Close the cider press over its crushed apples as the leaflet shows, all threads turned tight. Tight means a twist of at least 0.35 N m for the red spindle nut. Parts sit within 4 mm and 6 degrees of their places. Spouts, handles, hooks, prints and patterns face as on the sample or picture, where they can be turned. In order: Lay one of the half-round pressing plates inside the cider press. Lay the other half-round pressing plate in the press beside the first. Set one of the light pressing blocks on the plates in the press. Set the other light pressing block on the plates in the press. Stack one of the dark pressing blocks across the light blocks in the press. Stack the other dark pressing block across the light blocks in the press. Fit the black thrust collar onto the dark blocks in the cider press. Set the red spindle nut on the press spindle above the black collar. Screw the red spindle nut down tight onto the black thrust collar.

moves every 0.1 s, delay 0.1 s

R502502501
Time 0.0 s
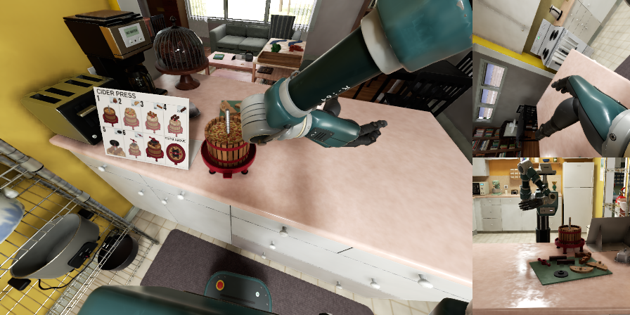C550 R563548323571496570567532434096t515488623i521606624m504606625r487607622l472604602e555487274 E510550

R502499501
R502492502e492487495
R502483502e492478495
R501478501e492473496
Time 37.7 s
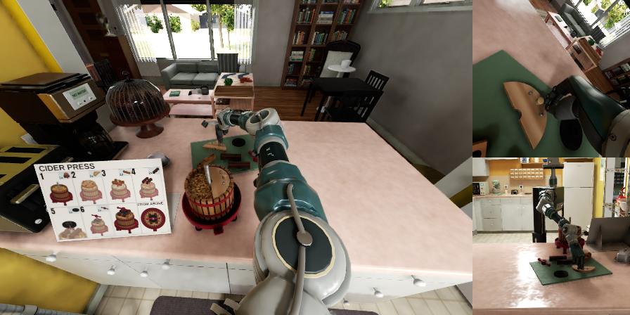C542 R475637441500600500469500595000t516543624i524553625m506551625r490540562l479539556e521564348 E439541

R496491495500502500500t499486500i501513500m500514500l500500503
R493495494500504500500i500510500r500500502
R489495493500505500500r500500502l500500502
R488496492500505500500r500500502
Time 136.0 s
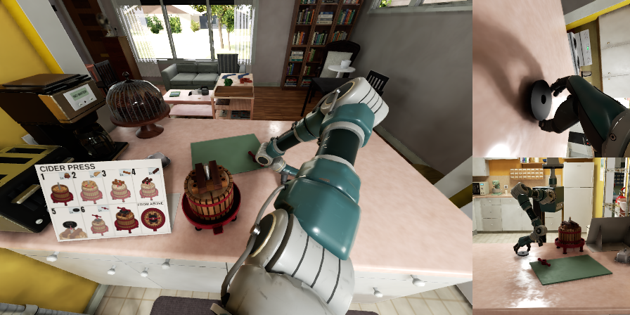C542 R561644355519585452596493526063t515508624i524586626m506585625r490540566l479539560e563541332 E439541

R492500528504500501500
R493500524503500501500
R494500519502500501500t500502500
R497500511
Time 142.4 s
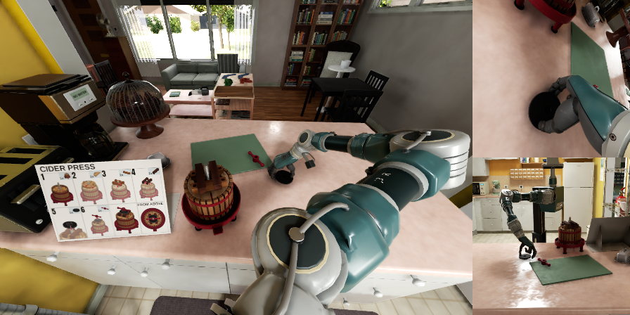C542 R553643376517598505402516511069t515505624i523588625m506588625r490540566l479539560e590554305 E439541

R504504499501500507500
R503504499501500506500t500503500i500498500m500498500
R502502499t500506500i500496501r500500499l500500499
R502501499t500514500i500492501m500494500r500500497l500500498
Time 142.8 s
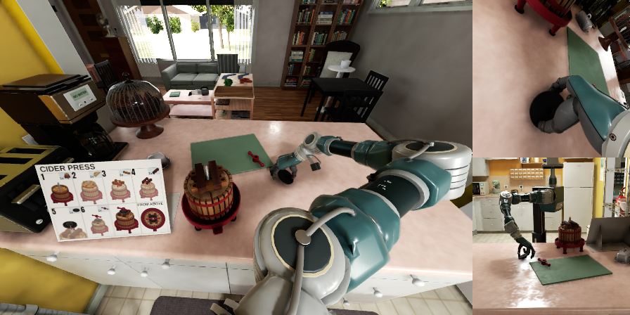C542 R555644376508599506401507511068t515505624i523587625m506588625r490540566l479539560e592559302 E439541

R501501499500500499500t501528497i500486499m500487498l500500497
R501501499t502531495i499484498m500485497r500500497l501500497
R501501499t502528494i499484498m500486497r500500497
R502502499t501495501i500502501m500503502r500500502l500500502
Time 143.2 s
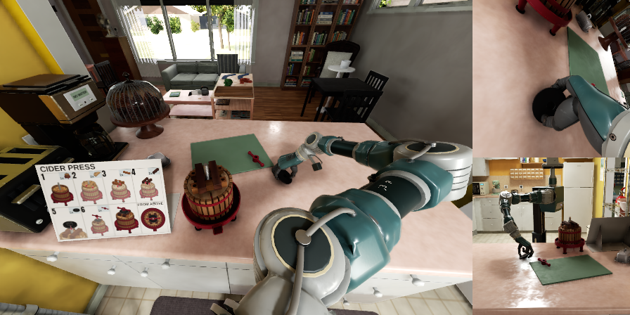C542 R556644376509599506401508512040t515520624i523577624m506574623r490540563l479539557e592559302 E439541

R502504500499500499500t501491501m500507503r500500502l500500502
R503504500t501489501i501506501m500508503r499500503
R501502500t501492500m500503500l500500501
Rr500500501l500500501
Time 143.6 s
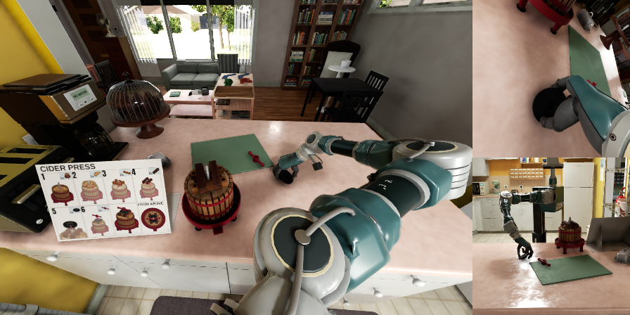C542 R557644376510599506401510511053t515513624i524581626m506580626r490540565l479539559e592558302 E439541

Rt500501500
Rt499503500i500499500m500499500
hold
Ri500498500
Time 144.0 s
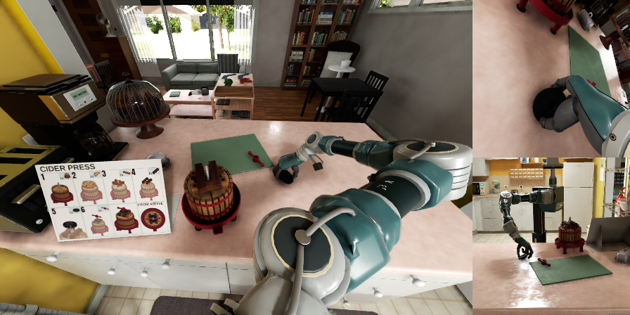C542 R557644376510599506401509512053t515513624i524581626m506580625r490540566l479539559e592558302 E439541

Rt500505500i499497500m500498500
Rt501512499i499494499m500495499r500500498l500501498
Rt501515498i499493499m500494499r500500497l501500497
R498501500t501509499i500495499m500497499
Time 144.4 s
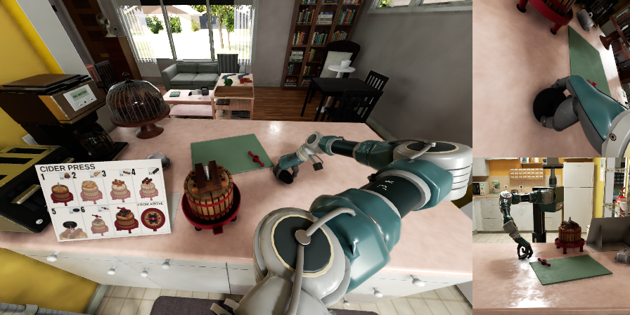C542 R557644376510599506401509512045t515517624i524579625m506576625r490540565l479539558e592558302 E439541

Rt500505500i500495500m500498500r500500497l501501497
Rt501502500i500497500m500499500r500500497l500500498
Rt501501500l500500498
Rt501500500i500498500m500501500r500501498l500501499
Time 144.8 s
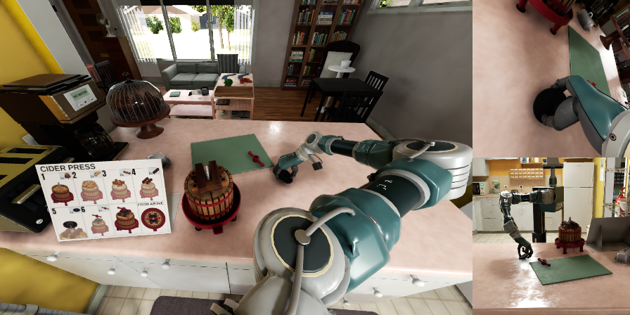C542 R557644376510599506401510511042t514519624i524578625m506574625r490540561l479540555e592558302 E439541

R500501499500500499500i500499500m500501500r500501500l500501500
R499500499499500497500t500501500i499500500m500499500r500500501l500500501
R499497500498500492500t500499500i500501500m500501500
R498495500497500487500i500502500m500502500
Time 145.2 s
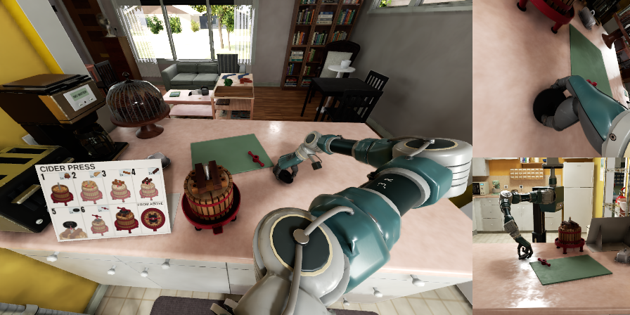C542 R557644376513599505401513511043t514518624i524578625m506574625r491540561l479540555e592557302 E439541

R496493500497500484500t500499500i500501500m500501500
R494494500497500483500t500499500i500501500m500501500
R493495501497500483500t501503500i499498500m500499500r499500505l500499504
R492496501497501483500t501509499i499495500m500497500r499500503l500500503
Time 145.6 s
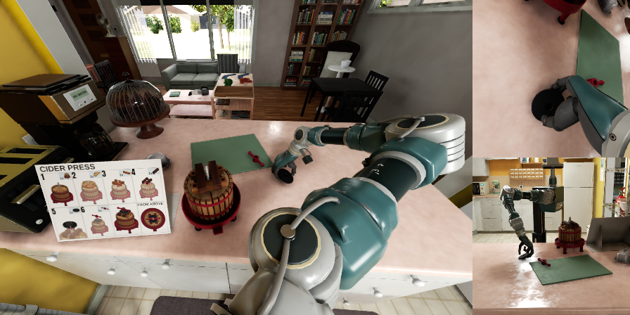C542 R557641376535594500407535510046t514518624i524580625m506576625r491540561l479540555e587548308 E439541

R492497501498501483500t502513498i499493499m500495499r499501499l500501499
R491497500497501483500t502515497i500492499m500494499r500500497l501501497
R492497501497501483500t501507499i500496500m500496499r500500497
R492498501497501483500t500505499i500497500m500496499r500500497l501501498
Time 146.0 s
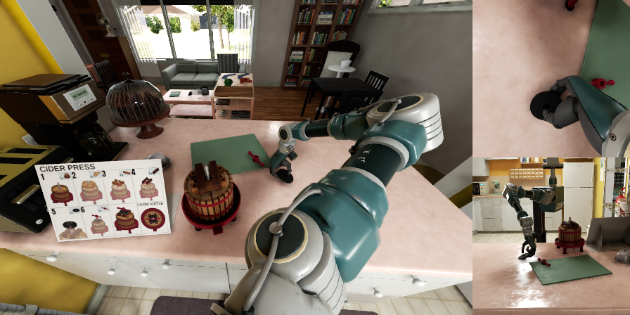C542 R554639376556583496418556510026t516531622i523572624m506572624r490540562l479540556e581543316 E439541

R492499500497501483500t500499500i500501500m500499499l500501498
R492500500497501485500t500502500i500499500m500498500r500501497l500500498
R493501500498500488500t500499500i500501500m500500501r500501497l500500498
R495501500499500491500t500502500i500499500m500499500l500501498
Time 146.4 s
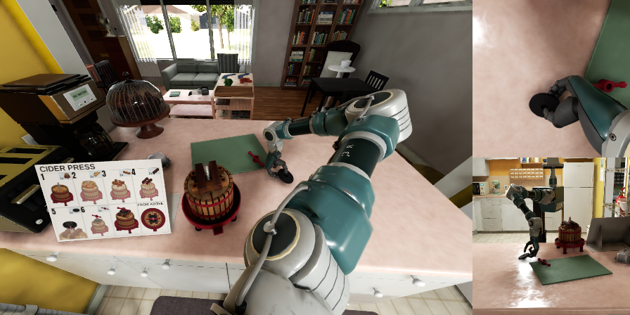C542 R552639376572568492432573508023t516533622i523572625m506570624r490541559l478541553e574543324 E439541

R497501499500500494500m500498499r500501498l500501498
Rt500508498i500492499m500491498
Rr500501499
Rt500507498r500501499
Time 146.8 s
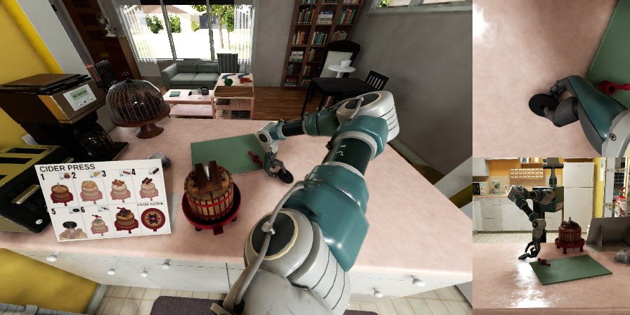C542 R551639376577563491437578508015t516537621i523568624m506567624r490542557l478542551e571545327 E439541

Rt500505499i499495499m500494499r500501499
hold
Rt500503500i500496500m500495499
Rt500499501i500498500m500497500r500501499
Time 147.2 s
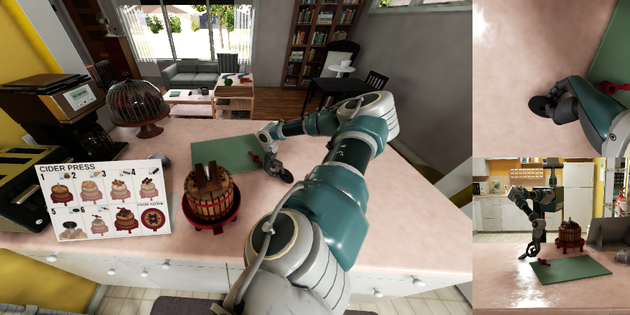C542 R551639376577563491437578507005t516543620i523563624m506562623r490543556l478542551e571545327 E439541

Rt500504499i500496500m500495499r500501500
Rt501511496i499493498m499493497
Rt501512495m499493497
Rt501513494i499492497m499490496
R501499499500500501500i499491498
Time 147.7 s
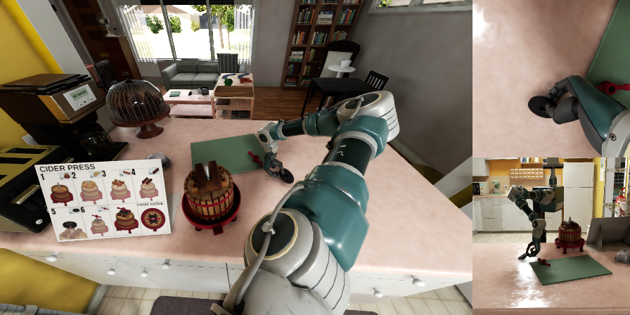C542 R551639376577563491437578507003t516544620i523562624m506561624r490543556l478542551e571545327 E439541

R502497498500500504500t502513495
R504495498501500508500i499491497m500490496
R506492498502500513500t502514494i499490497m500490496
R508490497502500516500t501515494m500489496
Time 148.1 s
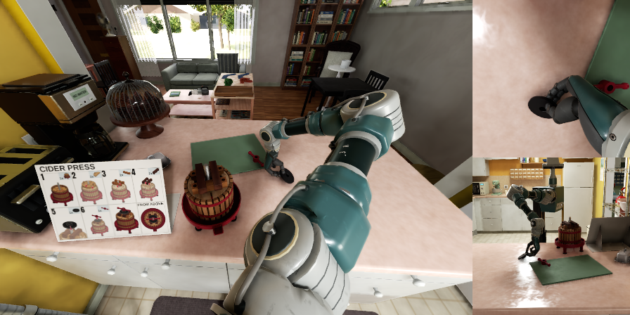C542 R552638376574567492433574507002t516544621i523561625m506560624r490543556l478542551e573544324 E439541

R508489497502500518500
R508489497502500519500
R507489498502500519500
R505490497502500519500
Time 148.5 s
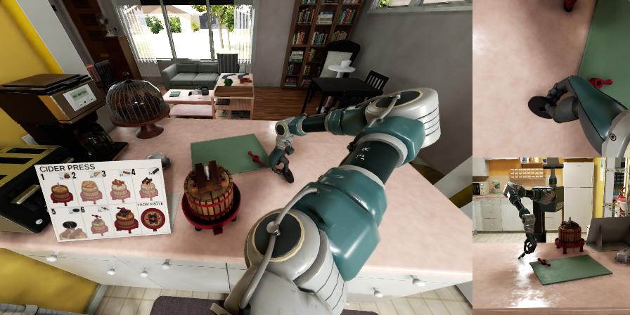C542 R555634376555583494417556509002t516543622i523561625m506559625r490543556l478542551e580541316 E439541

R501490496502500520500
R499491494502499520500
R497491494502499519500t501516492
R495493494501499519500
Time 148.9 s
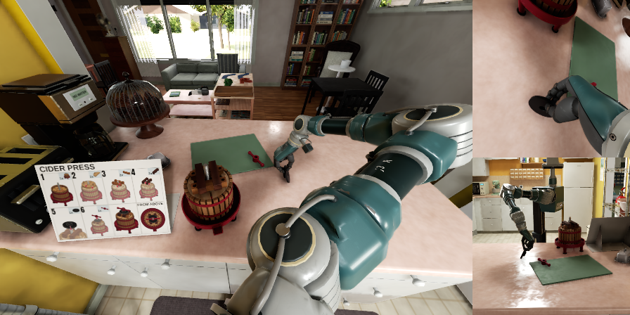C542 R555630375530595497405531510002t516543622i523561625m506559625r490543556l478542551e588544306 E439541

R493494495501498519500
R491496495501498519500
R490497495501498519500
R490498495501498519500
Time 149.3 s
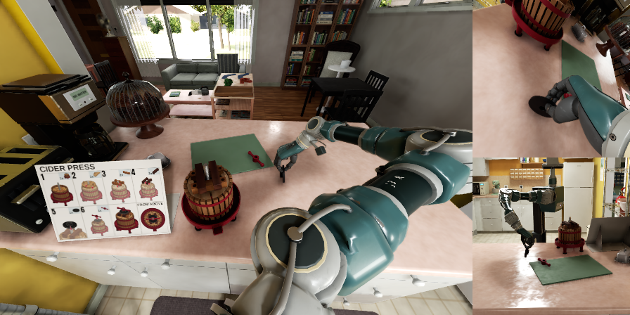C542 R552628373504600500400504508002t517543622i523560625m506559625r490543556l478542551e592553300 E439541

R491500495501498519500
R491502495501498519500
R491503495501498519500e500535495
R492504496501498519500e497540498
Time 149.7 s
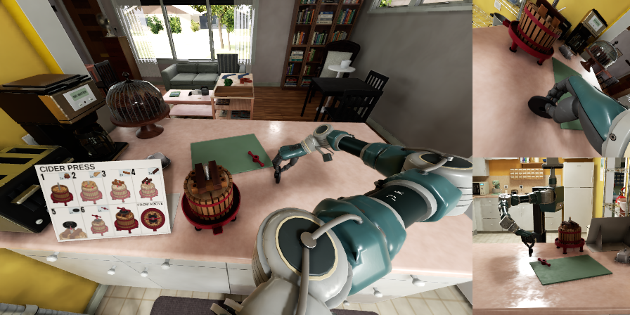C542 R548628371477597501403477505002t517543621i523560625m506559625r490543556l478542551e594564296 E439541

R494506497501498519500e494540499
R496507497500498518500e491539501
R498508497500498517500e489538502
R498506498500499514500e489532503
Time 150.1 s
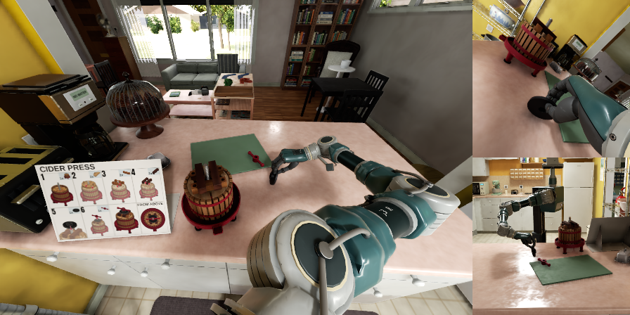C542 R545630370452588501412452502002t517543621i523561625m506559625r490543556l478542551e593580294 E439541

R499504499500500510500e490524503
R498503499500500505500e493515503
R498502499500500502500
hold
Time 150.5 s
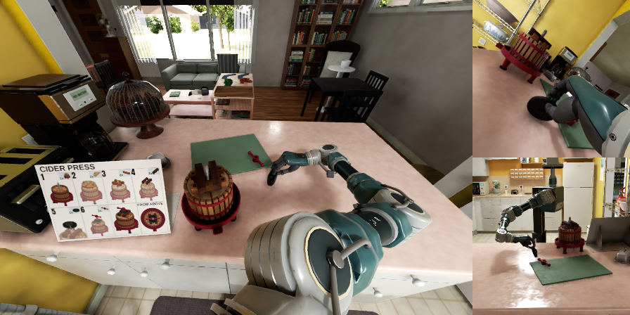C542 R544631370439579501421439501002t517544621i523561625m506559625r490543556l478542551e589591294 E439541

hold
R501502500500500502500t501514494i499491497m499491496
R503504500500500505500t500511496i499493498m499493497
R505506500500500509500t500508497i499494498m499494497e489516508
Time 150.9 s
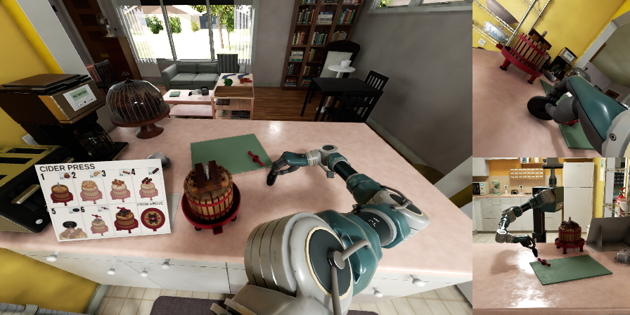C542 R545631370438579501421438501002t517544621i523561625m506559625r490543556l478542551e589592294 E439541

R506508500500500512500t500507497i499495498e484523509
R507508500500500512500t500507498m500495498e484521512
R508508499500500511500t500506498i500496499m500496498
R508507499500500508500i500497499
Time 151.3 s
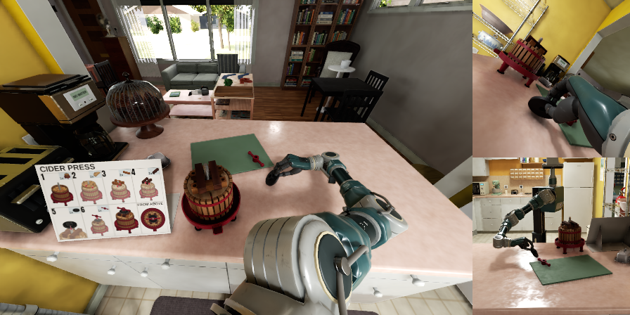C542 R547634370427568501432427501003t516542622i523560625m506559625r490543556l478542551e584600296 E439541

R507508499500500506500t500508497
R506508499m500496499e490506513
R506508499e490505511
R505507499e493502510
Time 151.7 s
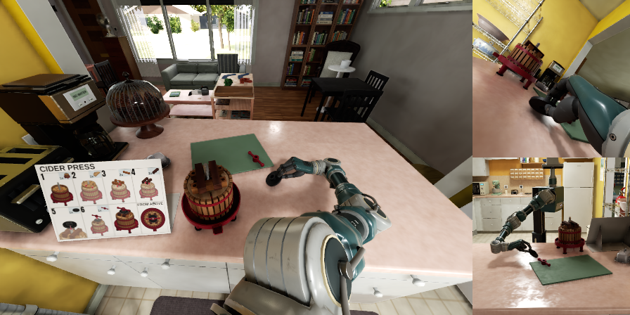C542 R551637370421561501439421501003t516541622i523560625m506559625r490543556l478542551e580603300 E439541

R504507499500500498500
R504508499500499497500
R504508499500499496500
R502507500500500497500
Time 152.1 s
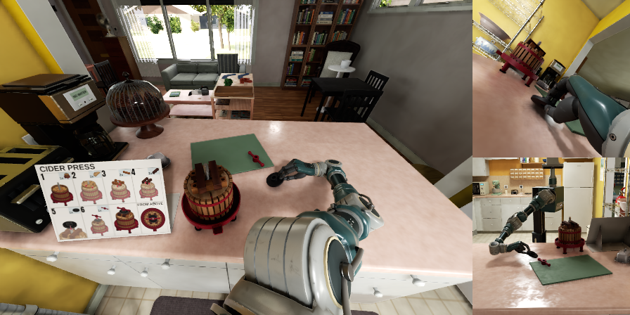C542 R553640370422563501437422501004t516540623i523560624m506559625r490543556l478542551e578604302 E439541

R501506499500500497500
R500504499500500497500
R499503499t501510496i500499500
hold
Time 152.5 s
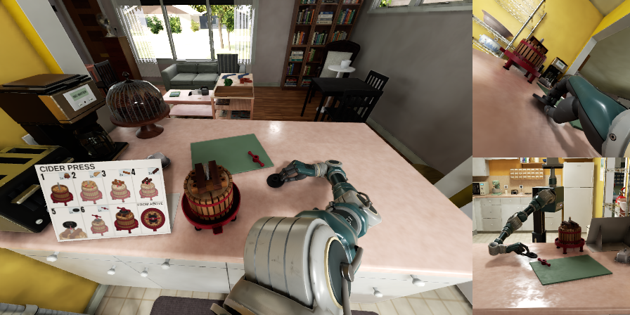C542 R554642370424565501435424500006t516539623i523559624m506559625r490543556l478542551e577603303 E439541

hold
hold
R499500499500500495500t501508497i500499500m500497499
R500500499500500490500t500503499m500499500
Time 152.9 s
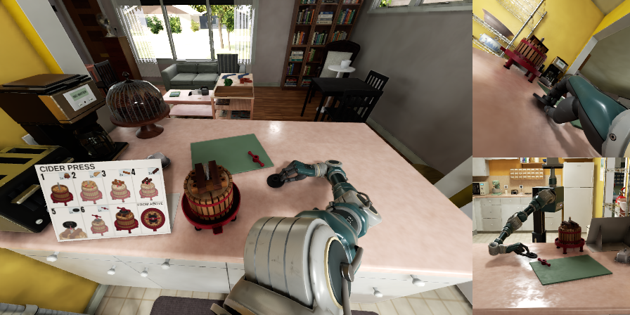C542 R554642370425566501434425500006t516538623i523560624m506559625r490543556l478542551e577603303 E439541

R501500498500500485500t500499500i500501500m500501500
R502500498500500483500
R502499499500500481500i500501500
R501498499500500480500
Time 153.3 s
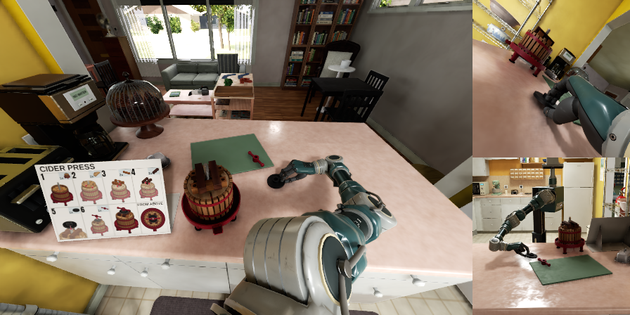C542 R556643370438578500422438500011t516535624i523560625m506561625r490543556l478542551e583600299 E439541

R501498499500500480500t500494500i500506500m500505500r500500503l500499501
R501498499500500481500t499494500i500504500m500503500r500498506l501498505e513475495
R501497500500500482500t499489501i500509501m500508500r500498504l500499504
R500497500500500484500i500505501r500498506l500499503
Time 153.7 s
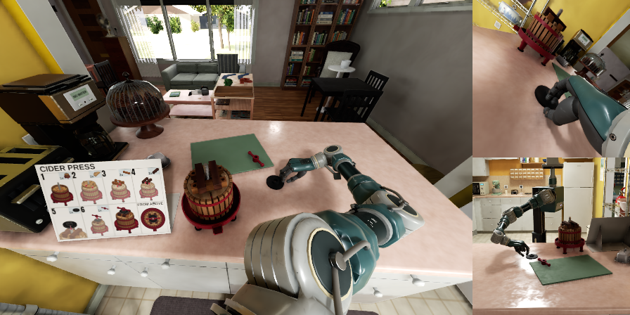C542 R558643370461592500408461501017t516533624i523565625m506564625r490543558l478540552e589591295 E439541

R499498500500500490500l500500502
Rr500499505
Rt500499500r500500502l501500502
Rr500500502
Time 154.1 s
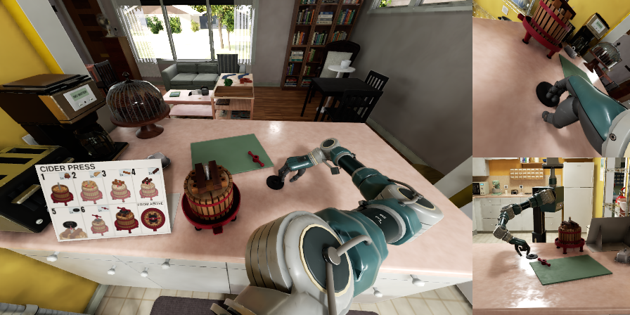C542 R558642370476597500403476501029t515525625i523569626m506569625r490541564l478540556e591586294 E439541

Rt500498500i500501500m500502500l500500502
R498497499501498498500t500493500i500507500m500507500l500500502
R497493499501496496500t500493500
R494488499501492494500i500505500
R490486500501489493500
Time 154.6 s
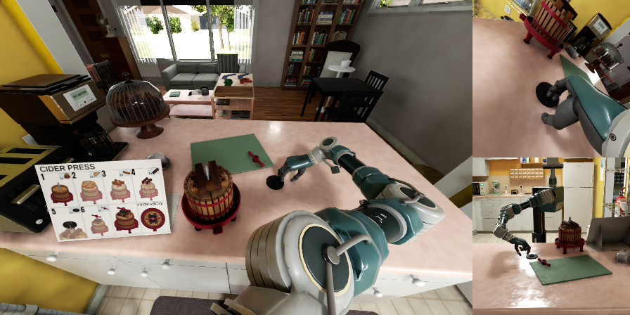C542 R558641370478598500403478498040t515520625i523575626m506575625r490541566l478540559e591584294 E439541

R483490501501487491500
R477496500501486490500
R474500500502486490500
R476501500502487491500
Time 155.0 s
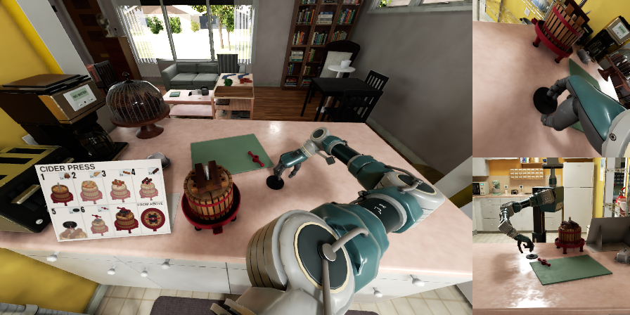C542 R553637370490599499402490481043t515518624i524576626m506576625r490541566l479540559e591579299 E439541

R482502500501491494500
R488502500500494496500
R494501499
R497500499
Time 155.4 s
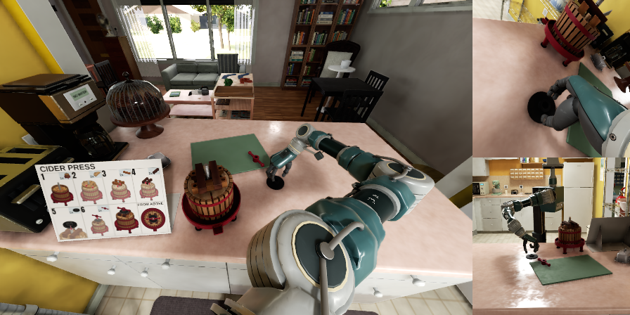C542 R546637370499600500405499467043t515518624i524576626m506576625r490541566l479540559e589576305 E439541

hold
hold
R498505499
R497509498
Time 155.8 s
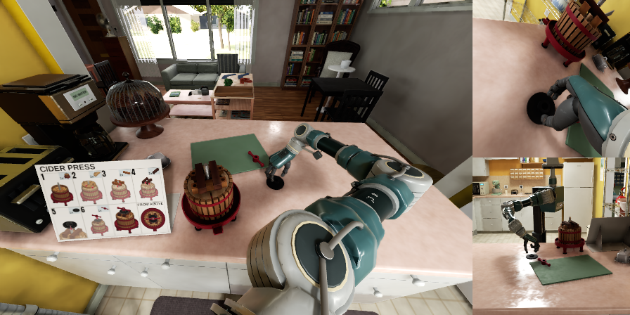C542 R545637370500600500406500467043t515518624i524576626m506576625r490541566l479540559e589575305 E439541

R497512498
R498512498t500505500i500497500m500497500
R498511499t500507500i500494500m500495500
R499510499
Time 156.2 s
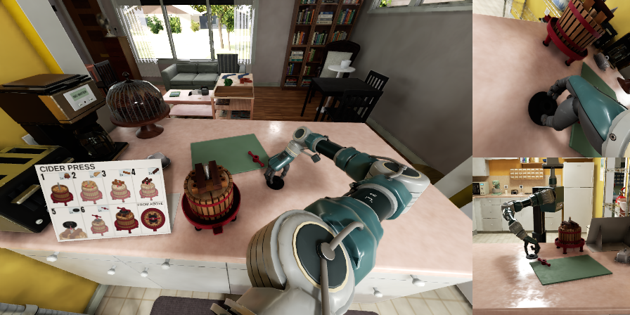C542 R545641370500600500406500467042t515518624i523576626m506576625r490541566l479540559e588577305 E439541

R499506499501500500500t500505500i500494500m500495500
Rt500501500i500494500m500495500
Rt500499500i500494500m500495500
Ri500494500m500495500
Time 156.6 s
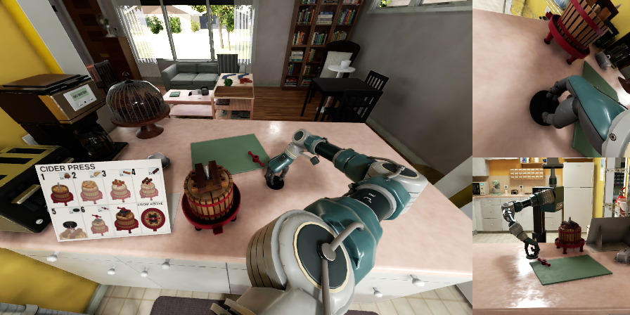C542 R545643370500600500406500467030t515524625i524568626m506569625r490541566l479540559e588577306 E439541

Ri500499500m500495500
Rt501507499i500496499m500499499r500500499
R500502499t501517497i499493498m500496498r500500497l500500498
R500498499t502525493i498489496m500492496
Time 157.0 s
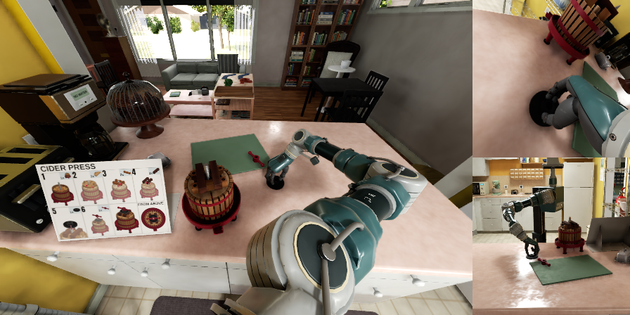C542 R545643370499600500406499467028t515523625i524566626m506566625r490541566l479540559e588577306 E439541

R500492499t502524493i498488496m500490496r500500497l501500497
R499485499t502524493i498486496m500488496r500500497
R498480499l501501498
R499481499r500500497l500500498
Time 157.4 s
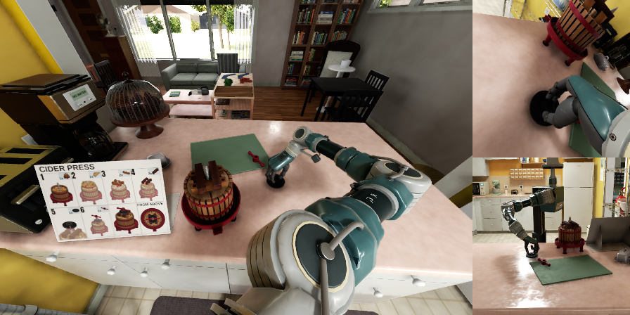C542 R545639370500600500406500467025t515525624i524565626m507566625r490541562l479540556e589576305 E439541

R499486499l500500498
R499493499r499500497l500500498
hold
Rr500501497l500501498
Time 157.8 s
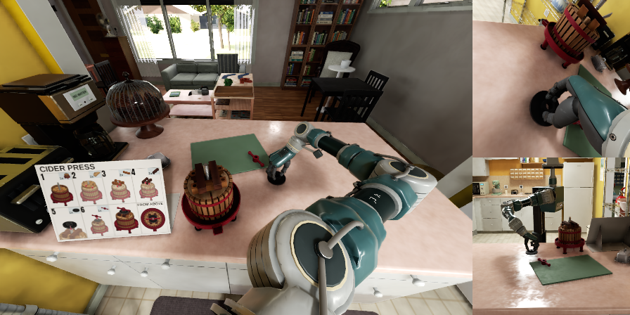C542 R545635370500600500406500467025t514525625i524565626m507566625r490540559l479540554e589575304 E439541

hold
R499499499
Rt503524492r499501499l500501499
R499498499
R496493498
R492485496t504524493m499488495r500501499
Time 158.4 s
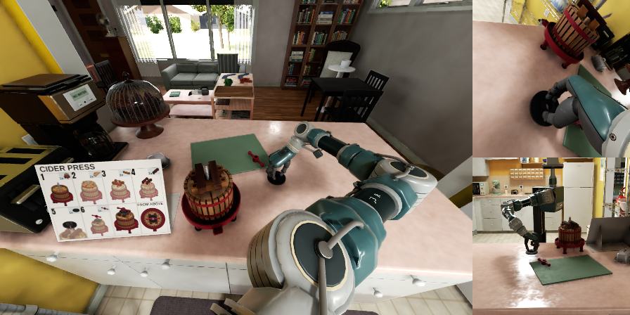C542 R545635370500600500406500467025t514525624i524565626m507566625r490542557l478542551e589575304 E439541

R484474492
R477465489500501500500
R471458486
R468456485500501500500
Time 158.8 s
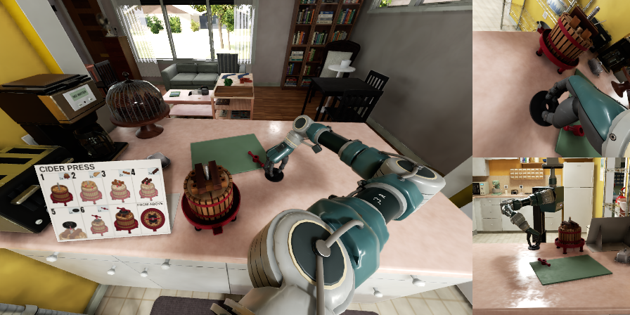C542 R539625367500600500406500467025t516525624i524565626m507566625r490543556l478542551e590572303 E439541

R467455484500501500500
R467455484500502500500e498495505
R468454484e495496510
R467454485500501500500
